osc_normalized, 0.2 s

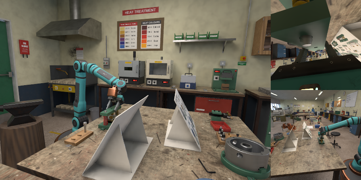R 560 409 114, 71 -27 -65, 36 93 -1, 56. Base. Camera 1662 565 445, -99 2 -17, 1 100 2

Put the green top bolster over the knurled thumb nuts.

[0.001, 0.002, -0.026, 0.000, 0.000, 0.000, 0.16, 0.000, 0.000, 0.000]
